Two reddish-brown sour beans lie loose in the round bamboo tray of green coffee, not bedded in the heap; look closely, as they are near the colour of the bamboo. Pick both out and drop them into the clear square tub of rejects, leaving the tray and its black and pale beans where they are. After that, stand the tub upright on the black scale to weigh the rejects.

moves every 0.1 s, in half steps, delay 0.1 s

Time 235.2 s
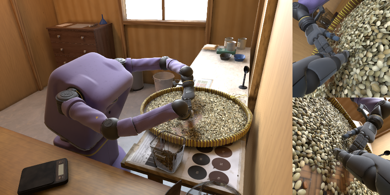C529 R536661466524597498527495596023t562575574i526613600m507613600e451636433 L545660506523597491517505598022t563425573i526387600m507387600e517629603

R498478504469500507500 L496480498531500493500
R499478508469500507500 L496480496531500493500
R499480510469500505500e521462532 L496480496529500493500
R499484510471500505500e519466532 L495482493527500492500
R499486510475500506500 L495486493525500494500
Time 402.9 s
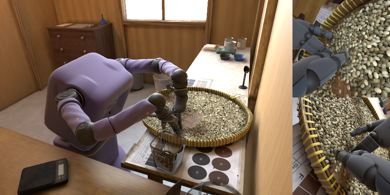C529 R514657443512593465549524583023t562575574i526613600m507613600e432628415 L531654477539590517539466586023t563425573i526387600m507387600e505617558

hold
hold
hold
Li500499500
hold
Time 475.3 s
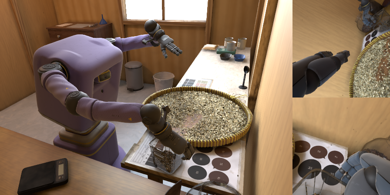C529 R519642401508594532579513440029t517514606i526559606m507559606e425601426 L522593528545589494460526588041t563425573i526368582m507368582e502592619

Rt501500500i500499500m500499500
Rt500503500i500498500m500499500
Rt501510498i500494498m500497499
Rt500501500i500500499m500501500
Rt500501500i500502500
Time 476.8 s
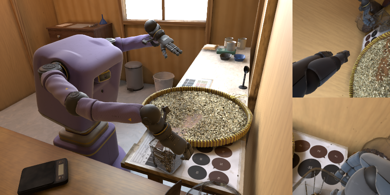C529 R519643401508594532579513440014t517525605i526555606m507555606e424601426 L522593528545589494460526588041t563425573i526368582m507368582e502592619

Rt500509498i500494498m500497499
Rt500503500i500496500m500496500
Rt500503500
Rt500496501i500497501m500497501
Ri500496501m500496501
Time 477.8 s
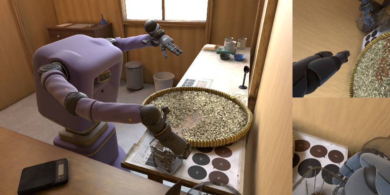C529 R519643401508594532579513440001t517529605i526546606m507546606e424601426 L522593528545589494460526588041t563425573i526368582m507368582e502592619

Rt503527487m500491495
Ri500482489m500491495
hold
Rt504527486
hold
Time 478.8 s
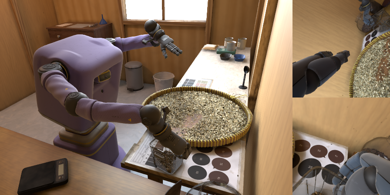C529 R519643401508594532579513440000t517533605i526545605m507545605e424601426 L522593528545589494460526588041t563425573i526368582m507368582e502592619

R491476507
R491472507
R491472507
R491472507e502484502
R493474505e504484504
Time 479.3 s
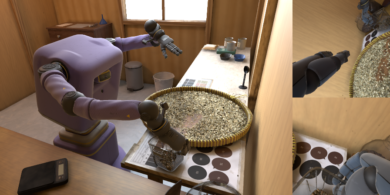C529 R518639402509594532578513439000t517532605i526545605m507545605e422600424 L522593528545589494460526588041t563425573i526368582m507368582e502592619

R494482503
hold
hold
hold
hold
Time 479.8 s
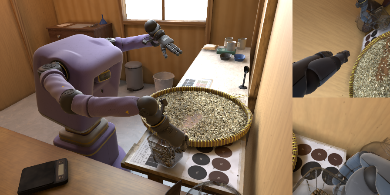C529 R517636403509594532579513440000t517532605i526545605m507545605e421597424 L522593528545589494460526588041t563425573i526368582m507368582e502592619

hold
hold
hold
hold
hold
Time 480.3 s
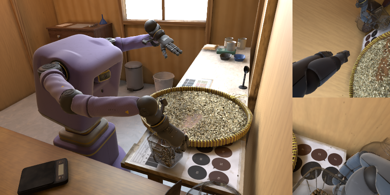C529 R517636403509594532579513440000t517532605i526545605m507545605e421597423 L522593528545589494460526588041t563425573i526368582m507368582e502592619

hold
hold
hold
hold
hold
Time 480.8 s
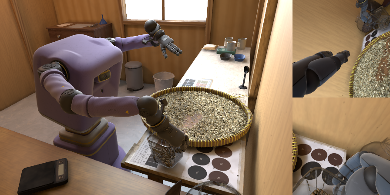C529 R517636403509594532579513440000t517532605i526545605m507545605e421597423 L522593528545589494460526588041t563425573i526368582m507368582e502592619

hold
hold
hold
hold
hold
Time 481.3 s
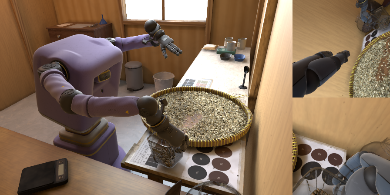C529 R517636403509594532579513440000t517532605i526545605m507545605e421597423 L522593528545589494460526588041t563425573i526368582m507368582e502592619

hold
hold
hold
hold
hold
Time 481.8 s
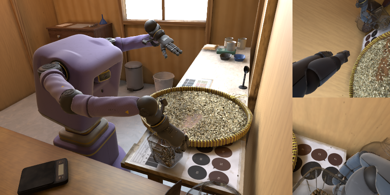C529 R517636403509594532579513440000t517532605i526545605m507545605e421597423 L522593528545589494460526588041t563425573i526368582m507368582e502592619

hold
hold
hold
hold
hold
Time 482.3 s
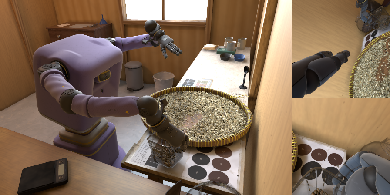C529 R517636403509594532579513440000t517532605i526545605m507545605e421597423 L522593528545589494460526588041t563425573i526368582m507368582e502592619

hold
hold
hold
hold
hold
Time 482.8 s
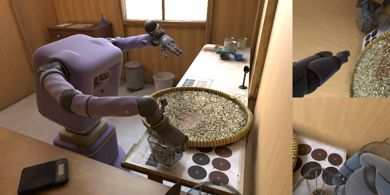C529 R517636403509594532579513440000t517532605i526545605m507545605e421597423 L522593528545589494460526588041t563425573i526368582m507368582e502592619

hold
hold
hold
hold
hold
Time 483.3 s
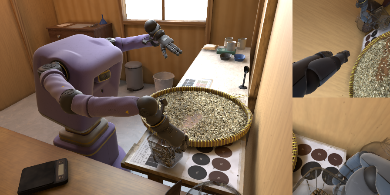C529 R517636403509594532579513440000t517532605i526545605m507545605e421597423 L522593528545589494460526588041t563425573i526368582m507368582e502592619

hold
hold
hold
hold
hold
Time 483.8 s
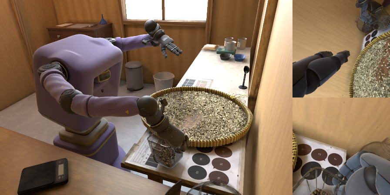C529 R517636403509594532579513440000t517532605i526545605m507545605e421597423 L522593528545589494460526588041t563425573i526368582m507368582e502592619

hold
hold
hold
hold
hold
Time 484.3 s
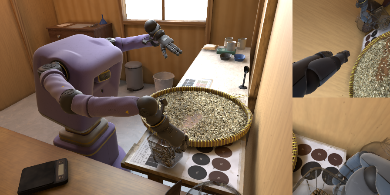C529 R517636403509594532579513440000t517532605i526545605m507545605e421597423 L522593528545589494460526588041t563425573i526368582m507368582e502592619

hold
hold
hold
hold
hold
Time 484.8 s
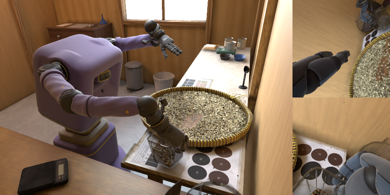C529 R517636403509594532579513440000t517532605i526545605m507545605e421597423 L522593528545589494460526588041t563425573i526368582m507368582e502592619

hold
hold
hold
hold
hold
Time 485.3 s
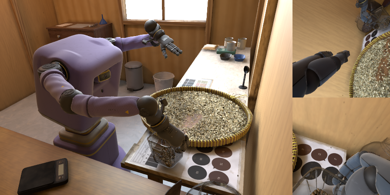C529 R517636403509594532579513440000t517532605i526545605m507545605e421597423 L522593528545589494460526588041t563425573i526368582m507368582e502592619

hold
hold
hold
hold
hold
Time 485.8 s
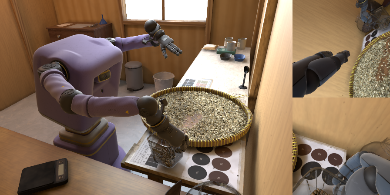C529 R517636403509594532579513440000t517532605i526545605m507545605e421597423 L522593528545589494460526588041t563425573i526368582m507368582e502592619

hold
hold
hold
hold
hold
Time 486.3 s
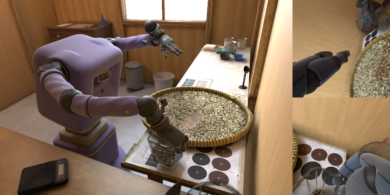C529 R517636403509594532579513440000t517532605i526545605m507545605e421597423 L522593528545589494460526588041t563425573i526368582m507368582e502592619

hold
hold
hold
hold
hold
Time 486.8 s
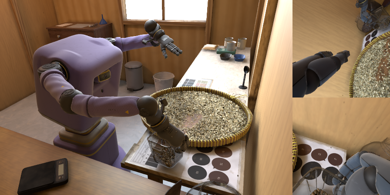C529 R517636403509594532579513440000t517532605i526545605m507545605e421597423 L522593528545589494460526588041t563425573i526368582m507368582e502592619

hold
hold
hold
hold
hold
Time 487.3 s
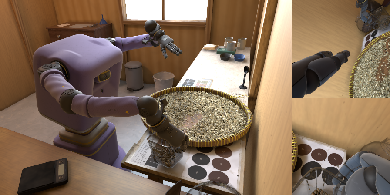C529 R517636403509594532579513440000t517532605i526545605m507545605e421597423 L522593528545589494460526588041t563425573i526368582m507368582e502592619

hold
hold
R476484500502502500500
R452470498502506500500
R426462495500510500500
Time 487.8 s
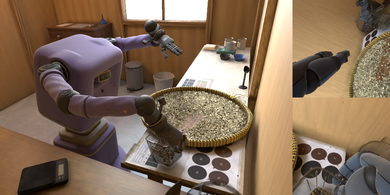C529 R514634402509594532578513439000t517532605i526545605m507545605e419597422 L522593528545589494460526588041t563425573i526368582m507368582e502592619

R410466496500510502500
R400478493502512502500
R398490491504512502500
R396496490504512502500e406498479
R396496490502512502500e407496485
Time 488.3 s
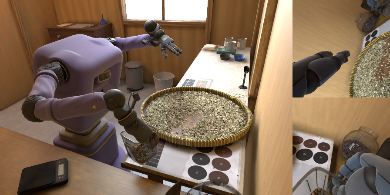C529 R489628399512594531570514430000t517532605i526545605m507545605e394596411 L522593528545589494460526588041t563425573i526368582m507368582e502592619

R396496490502512502500e406500493
R396498490504512502500
R396498492504512502500
R398498492502512502500
R400496491502512502500
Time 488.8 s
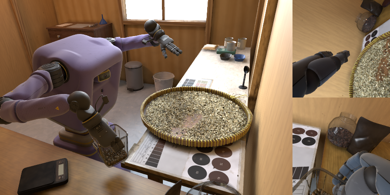C529 R460629396515594531561516422000t517532605i526545605m507545605e366596410 L522593528545589494460526588041t563425573i526368582m507368582e502592619

R398496491502512502500
R398498491504512502500
R398498491504512500500
R398496491502512500500t504528485i500483490m500492496e422508539
R398496492502512502500
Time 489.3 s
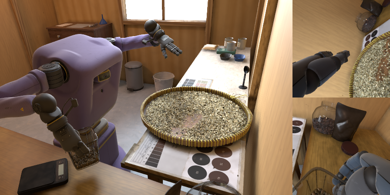C529 R432629392518593531551518416000t517532605i526545605m507545605e340595417 L522593528545589494460526588041t563425573i526368582m507368582e502592619

R400496491502512502500
R398496491502512502500
R398496491502512502500
R400498491502512502500e447508553
R402500491502512502500e453512554
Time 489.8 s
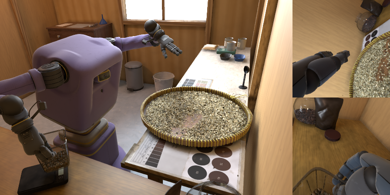C529 R404629389521593530540519411000t517532605i526545605m507545605e320597432 L522593528545589494460526588041t563425573i526368582m507368582e502592619

R406506491502510500500
R430524493502508500500
R458542498
R482544500
R496536502
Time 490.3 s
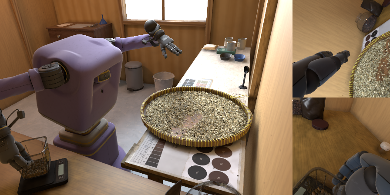C529 R385637387522593529534521408000t517532605i526545605m507545605e310599445 L522593528545589494460526588041t563425573i526368582m507368582e502592618

R500524502500502500500
R500514502
hold
R498498502
hold
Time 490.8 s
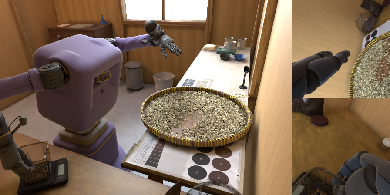C529 R386642386523593529533521408000t517533605i526545605m507545605e309600446 L522593527545589494460526588041t563425573i526368582m507368582e502592618

hold
hold
hold
R502496502
hold
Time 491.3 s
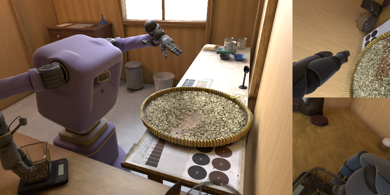C529 R385642386522593529533521408000t517533605i526545605m507545605e309600446 L522593528545589494460526588041t563425573i526368582m507368582e502592618

hold
hold
hold
hold
hold
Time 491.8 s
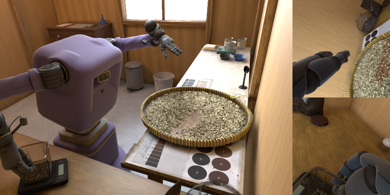C529 R386642386522593529533521408000t517533605i526545605m507545605e310600446 L522593528545589494460526588041t563425573i526368582m507368582e502592618

Rt502516493i500490495m500495498
Rt500502500i500499500m500499500
Rt500498500i500502500m500502500
Rt500496500i500504500m500504500
R500498502t500492500i500511500m500509500
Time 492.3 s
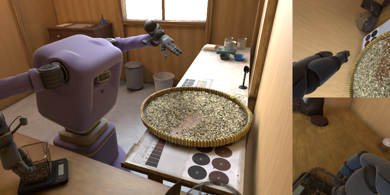C529 R386642386522593529533521408001t517530605i526547606m507547606e310600446 L522593528545589494460526588041t563425573i526368582m507368582e502592618

Rt500480500i500520500m500520500
Rt500484500
Rt500490500i500511500m500511500
hold
hold
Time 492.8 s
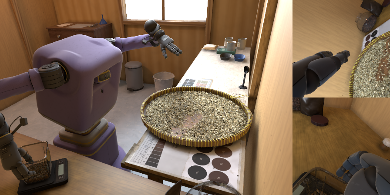C529 R386642386522593529533521408037t517513605i526566606m507566606e310600445 L522593528545589494460526588041t563425573i526368582m507368582e502592618

hold
hold
R498486502i500501500m500501500e502506496
R498462502e503502494
R500442500498500500500t500489500i500511500m500511500e505494490
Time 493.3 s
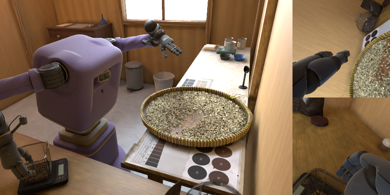C529 R386640386522593529533521408038t517513605i526567606m507567606e310600445 L522593527545589494460526588041t563425573i526368582m507368582e502592619

R503430492494500499500t500480500i500520500m500520500e507490489
R508426479488500497500t500490500i500509500m500509500e512492483
R513424465483498492500t500486499i500514500m500514500e519496474
R512430461481500492500t500494499i500507500m500507500
R511448469482500494500t500485495i500519495m500519495
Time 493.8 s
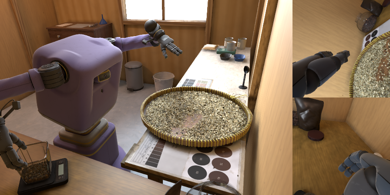C529 R388621380526594520534510407072t517496606i526584607m507584607e312599442 L522592528545589494460526588041t563425573i526368582m507368582e502592619

R508468481488500497500t500481491i500522489m500524487
R503484494t498477486i500523486
hold
Rt501492492m500507494
Rt502497496
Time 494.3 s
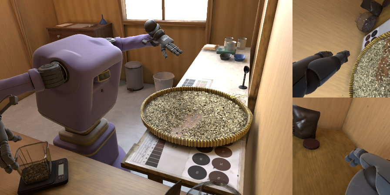C529 R390616376528595513534503406082t515471593i526610594m507610594e314598440 L522593528545589494460526588041t563425573i526368582m507368582e502592619

Ri500502499m500502499
Rt500499499
hold
hold
hold
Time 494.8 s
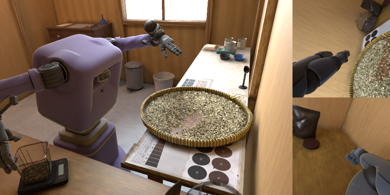C529 R390616376528595513534503406082t517469590i526613592m507613592e314598440 L522593528545589494460526588041t563425573i526368582m507368582e502592619

hold
hold
hold
hold
hold
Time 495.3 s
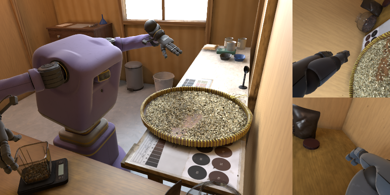C529 R390616376528595513534503406082t517469590i526613592m507613592e314598440 L522593528545589494460526588041t563425573i526368582m507368582e502592619

done
